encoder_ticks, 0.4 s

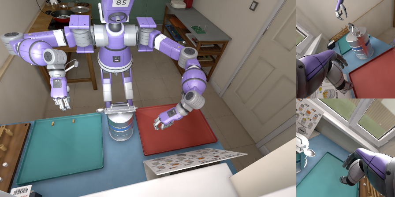R joints 110 81 -75 136 63 -76 59, 438 -269 277, 0 0 -100, 100 -3 0, 29, tips 15 25 124, 24 69 125, 6 69 125, -10 40 66. L joints 116 41 -96 62 128 -70 -74, 592 194 206, 0 0 -100, -6 100 0, 54, tips 15 -12 124, 24 -81 125, 6 -81 126, -10 -40 66. Torso joints 418. Base. Camera 990 -51 879, -65 22 -73, 22 97 10
3299,2972,1191,3593,2768,1185,2716,29,15,25,124,24,69,125,6,69,125,-10,40,66,3369,2510,951,2750,3508,1248,1204,54,15,-12,124,24,-81,125,6,-81,126,-10,-40,66,418,0,0,2048

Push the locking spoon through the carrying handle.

done
